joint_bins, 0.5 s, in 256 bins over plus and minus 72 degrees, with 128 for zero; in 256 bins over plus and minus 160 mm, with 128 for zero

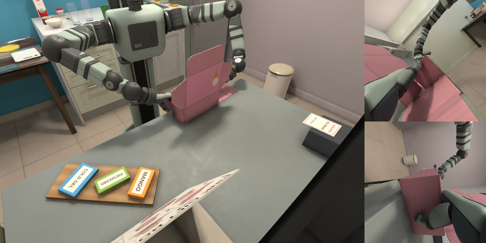R joints 103 39 55 96 3 -25 -133, 534 -42 853, 43 37 -82, -33 91 24, 7, tips 13 28 105, 17 47 104, 3 48 104, -11 48 102. L joints 114 48 11 97 -42 -39 -86, 453 180 828, 0 -54 -84, -24 81 -53, 23, tips 47 -87 62, 26 -116 86, 4 -129 85, -13 -125 78. Torso joints 641. Base. Camera 1152 -326 1379, -68 35 -65, 47 88 -3

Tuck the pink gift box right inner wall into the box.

128 128 128 128 128 128 128 0 128 128 128 128 128 128 128 128 128 128 128 128 128 129 131 126 130 121 141 62 128 127 128 126 127 126 128 128 128 127 129 128 128 128 128 128
